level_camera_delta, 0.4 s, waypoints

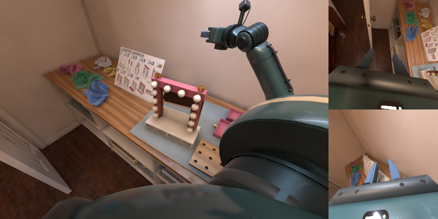R 180 148 601, -34 19 92, 94 11 32, 30. L -470 119 115, -46 71 54, 76 0 65, 54. Base. Head -35 44. Camera 606, 0 70 72, 100 0 0

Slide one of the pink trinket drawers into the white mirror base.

R571521528456535523500 L500500500 B500500500
